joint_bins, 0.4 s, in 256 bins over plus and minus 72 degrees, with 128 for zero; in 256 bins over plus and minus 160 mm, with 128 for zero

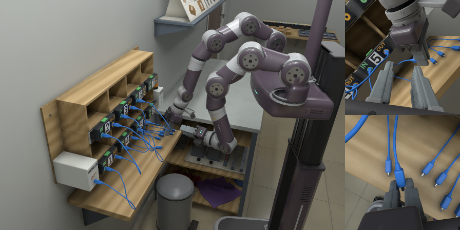R joints -16 60 44 58 -6 -6 -1, 531 -53 75, 38 12 -92, 39 -92 4, 12. L joints -10 78 49 75 -24 -105 117, 438 35 146, 83 -54 -8, -38 -45 -81, 30. Torso joints 957. Base. Camera 434 1262 902, 4 -87 -48, -100 -7 3

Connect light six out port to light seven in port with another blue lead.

137 118 150 132 107 78 82 1 127 128 128 128 129 128 128 81 128 128 128 128
